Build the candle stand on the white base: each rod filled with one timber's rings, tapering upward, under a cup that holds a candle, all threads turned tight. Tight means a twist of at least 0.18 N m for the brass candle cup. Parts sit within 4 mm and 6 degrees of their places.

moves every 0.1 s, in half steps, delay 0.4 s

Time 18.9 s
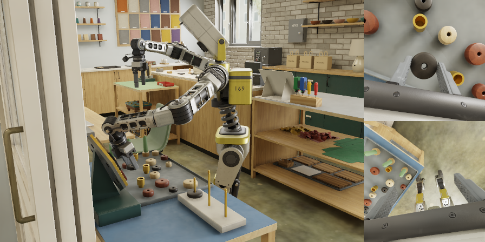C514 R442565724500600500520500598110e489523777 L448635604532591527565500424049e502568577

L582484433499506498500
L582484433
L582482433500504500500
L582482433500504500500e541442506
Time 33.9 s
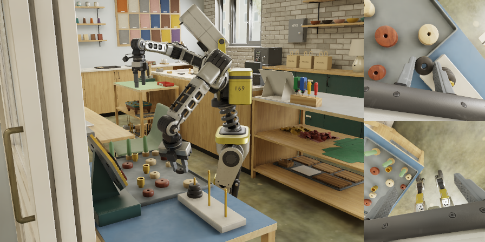C514 R442565724500600500520500598110e489522777 L499625564519591537589500455034e532526573

hold
hold
hold
L500506500
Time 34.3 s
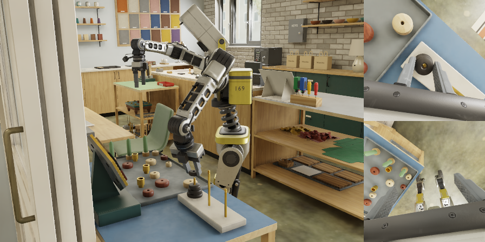C514 R442565724500600500520500598110e489522777 L508625555523591535584500445034e533526573

L500512500
L500516500
L500518500
L500522500
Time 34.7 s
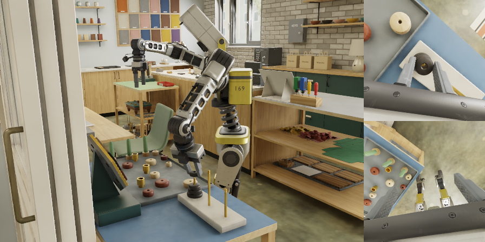C514 R442565724500600500520500598110e489522777 L508626555524591535583500445034e533527573

L500524500
L500522500
L500520500500500500516
hold
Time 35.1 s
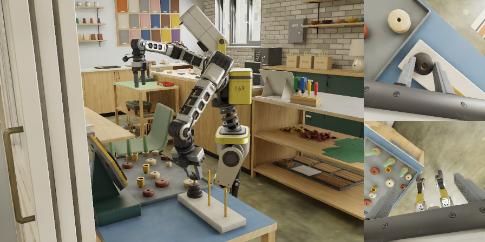C514 R442565724500600500520500598110e489522777 L508630555523591535583500445034e532529572

hold
L500500500
hold
hold
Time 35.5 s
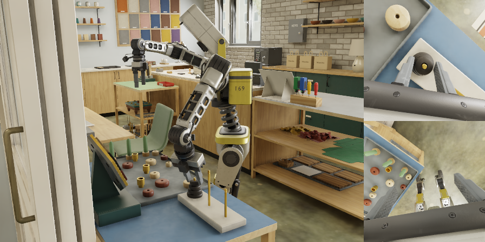C514 R442565724500600500520500598110e489522777 L508634555523591535584500445050e530532571

L500478500
L497456502
L487438515
L472438532501500502525
L455464550
L441498564
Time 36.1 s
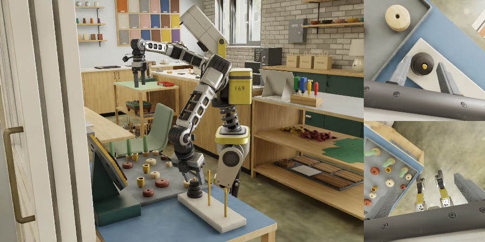C514 R442565724500600500520500598110e489522777 L508631555524591535584499445050e532529572

L436526571502500499500
L436538571
L437542569
L436540568
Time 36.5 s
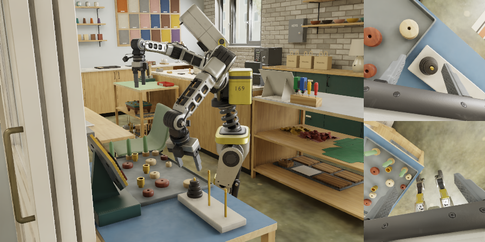C514 R442565724500600500520500598110e489522777 L501621563523591535583500445075e533524574

L438542566
L442544563
L457540546
L474532528
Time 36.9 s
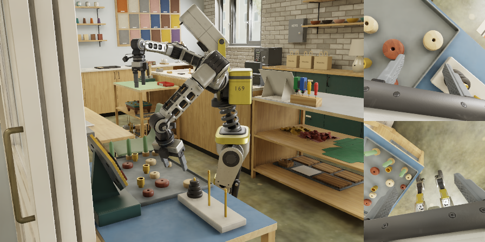C514 R442565724500600500520500598110e489522777 L487629579524591535583500445075e525532571

L487518513
hold
L502502499
hold
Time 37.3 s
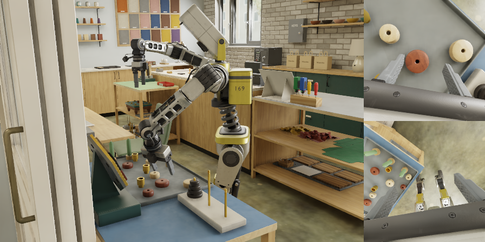C514 R442565724500600500520500598110e489522777 L476638590524590535583500445075e519543570

L500504500
L500522500
L500544500
L500550500
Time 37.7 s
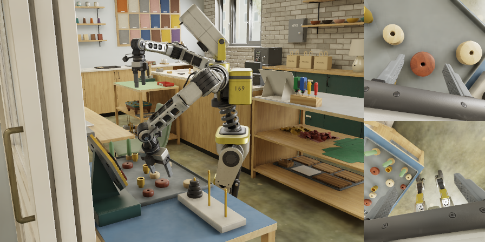C514 R442565724500600500520500598110e489522777 L475639591523591535583500445075e518544570

L500542500
L502524499
hold
L500500500
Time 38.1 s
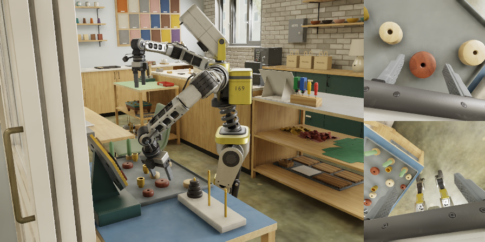C514 R442565724500600500520500598110e489522777 L476644591523591536583500445075e517547570

L498498501500500500476
hold
L500500500
hold
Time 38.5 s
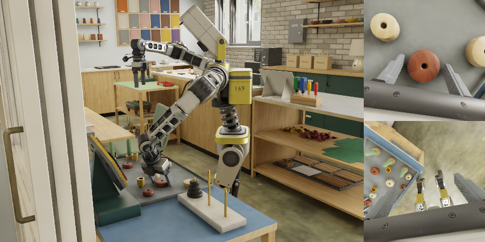C514 R442565724500600500520500598110e489522777 L476650591523591536583500445075e515551570

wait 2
L504480489500504500500
L510460474500510500500
L521448446500518500500
L530448421500526500500
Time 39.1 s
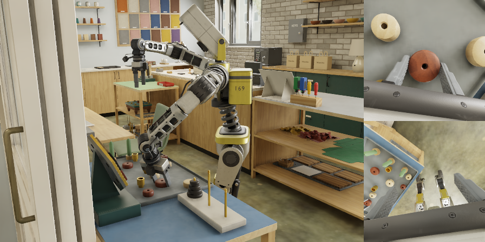C514 R442565724500600500520500598110e489522777 L475650591523591536583500445057e515550570

L534452404500530500500
L536460400500532500500
L538462399499534498500
L538462399499534498500
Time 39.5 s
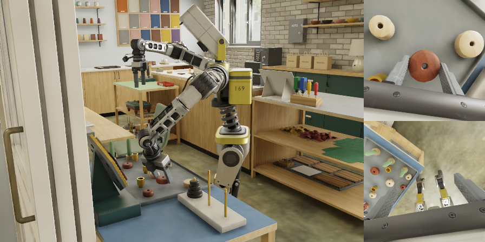C514 R442565724500600500520500598110e489522777 L478643585526591533579500439057e518545570

L537464398500534500500
L537464398500534500500
L537464398500534500500
L538462399499534498500
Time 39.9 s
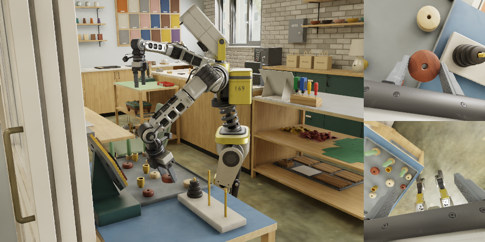C514 R442565724500600500520500598110e489522777 L485633564533591527563500422057e520539570

L536462400499534498500
L536464400500534500500
L543466403500534500500
L555468411498532501500
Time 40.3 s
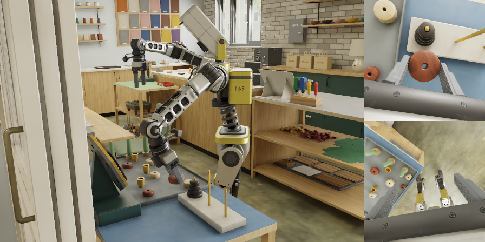C514 R442565724500600500520500598110e489522777 L493625542538591518542501409057e521539570

L576478441497522500500
L589488471499512498500
L578504492
L551514501
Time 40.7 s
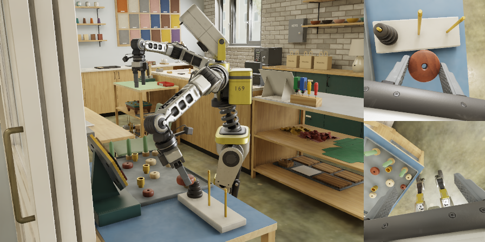C514 R442565724500600500520500598110e489522777 L501617520541591508518501402057e519543570

L522514503500500500500
L507504502
hold
hold
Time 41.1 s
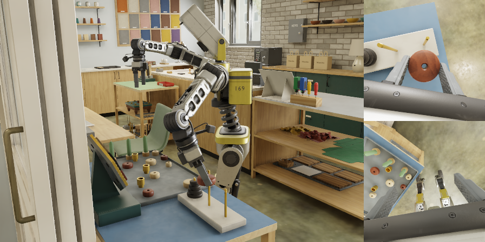C514 R442565724500600500520500598110e489522777 L518615512542591503507500400057e523538570

L511500501
L527500502
L540500502
L546500504
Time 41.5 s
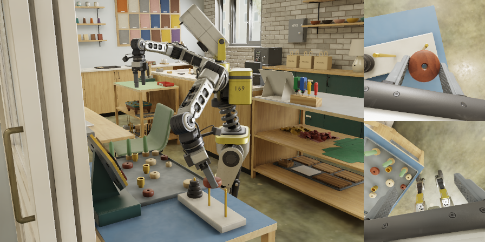C514 R442565724500600500520500598110e489522777 L521616512542591503507500400057e525537570

L536506504
L524508502
L510506500
L503502500
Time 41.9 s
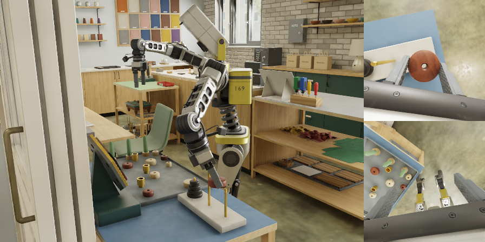C514 R442565724500600500520500598110e489522777 L526617512542591503507500400057e527535571

hold
hold
L499504498
L499510498
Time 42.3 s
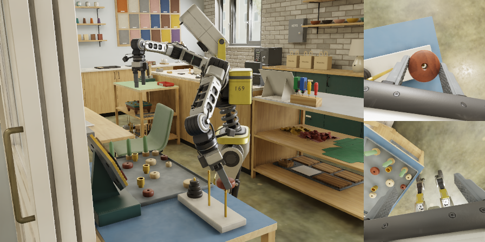C514 R442565724500600500520500598110e489522777 L532618513542591503507500400057e529533571

L500516500
L500520500
L498530501
L500544500
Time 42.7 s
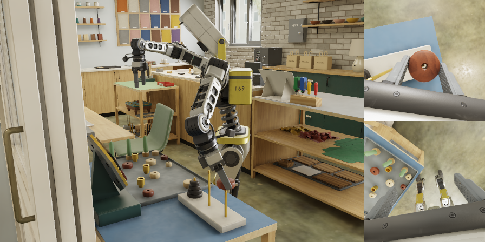C514 R442565724500600500520500598110e489522777 L532619513542591503507500400057e529533571

L500560500
L500566500
L500566500
L499562498
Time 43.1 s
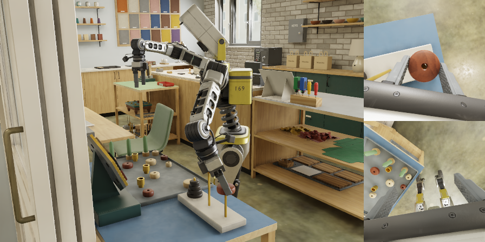C514 R442565724500600500520500598110e489522777 L532624513542591503507500400057e528536570

L499550498
L500534500500500500516
L500516500
L500506500
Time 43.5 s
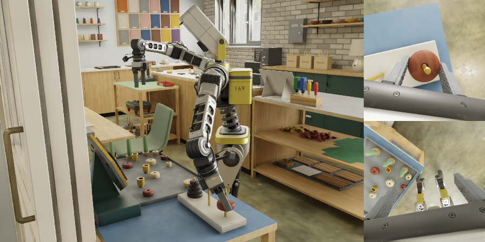C514 R442565724500600500520500598110e489522777 L532640513542591503507500400057e521549569

hold
hold
hold
L476494498
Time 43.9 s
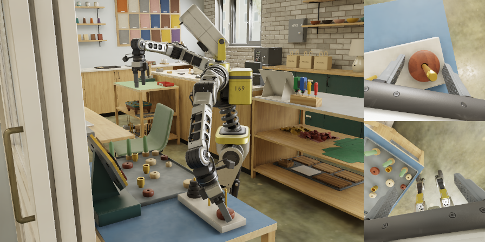C514 R442565724500600500520500598110e489522777 L532644513542591503507500400073e519554570

L449488497
L424484496
L406480500
L400480518500498500500
L402482536500496500494
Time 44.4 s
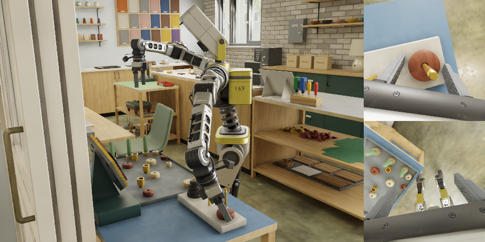C514 R442565724500600500520500598110e489522777 L528644513542591503507500400073e518555570

L414488559500494500500
L427492575500494500500
L438494586498494501500
L444496594500492500500
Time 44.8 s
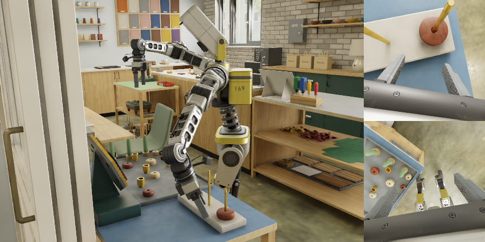C514 R442565724500600500520500598110e489522777 L511640514542591504508500400073e514558571

L447498598500490500500
L447500598500490500500
L448500596500492500500
L447500598502492499500
